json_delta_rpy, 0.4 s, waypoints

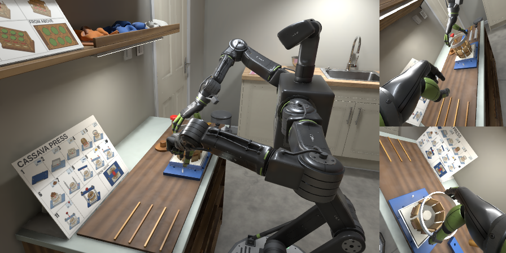R 464 -5 179, 0 0 -100, 87 50 0, 96, tips 15 -23 118, 21 113 121, 4 113 122, -13 110 120, -28 103 103. L 390 333 238, 15 -21 -97, -56 79 -26, 12, tips 15 -27 124, 15 -66 126, 7 -43 74, -10 -40 66, -21 -39 59. Base. Camera 161 1078 699, 25 -88 -40, -96 -27 0

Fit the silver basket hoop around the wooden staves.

{"right": {"position": {"x": -3.1, "y": 9.0, "z": -24.5}, "rotation": {"roll": 0.3, "pitch": -0.1, "yaw": -0.1}, "thumb": {"thumb_x": -2.7, "thumb_y": 27.6, "thumb_z": 6.0}, "index": {"index_x": -2.5, "index_y": -26.8, "index_z": 6.0}, "middle": {"middle_x": 0.8, "middle_y": -14.0, "middle_z": 2.0}, "ring": {"ring_x": 1.4, "ring_y": -5.9, "ring_z": 1.7}}, "left": {"position": {"x": -0.3, "y": -0.3, "z": 0.2}, "thumb": {"thumb_x": 0.1, "thumb_y": -0.6, "thumb_z": 0.1}, "index": {"index_x": -0.3, "index_y": 0.5, "index_z": 0.0}, "middle": {"middle_x": 0.0, "middle_y": -0.1, "middle_z": 0.2}, "ring": {"ring_x": 0.0, "ring_y": 0.0, "ring_z": -0.1}, "little": {"little_x": 0.5, "little_y": 0.2, "little_z": -0.3}}, "base": {"forward": 0.0, "left": -0.1, "turn_left": 0.0}}
